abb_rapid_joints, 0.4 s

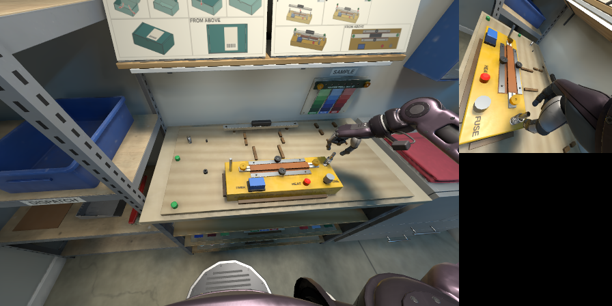R joints 66 82 -62 87 114 -69 -50, 453 -394 161, 0 0 -100, 64 77 0, 17, tips 12 19 104, 13 60 106, 5 37 63, -8 34 55, -18 33 50. Torso joints 687. Base. Camera 129 -9 545, 66 -4 -75, -7 -100 0
MoveAbsJ [65.9,82.0,-61.7,87.4,113.6,-68.6,-49.8], vmax, fine, tool0;
g_MoveTo 17.2;
Set_thumb [12.5,18.7,104.4];
Set_index [13.0,60.0,105.6];
Set_middle [5.0,37.1,62.7];
Set_ring [-8.0,34.0,55.3];
Set_little [-18.3,32.9,49.7];
Set_torso [686.9];
Set_base [0.0,0.0,0.0];

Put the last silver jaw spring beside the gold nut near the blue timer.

MoveAbsJ [73.5,78.7,-67.1,92.8,106.6,-65.2,-34.0], vmax, fine, tool0;
g_MoveTo 16.8;
Set_thumb [12.6,18.7,104.4];
Set_index [12.8,59.9,105.6];
Set_middle [4.6,37.0,63.1];
Set_little [-18.2,32.9,49.8];
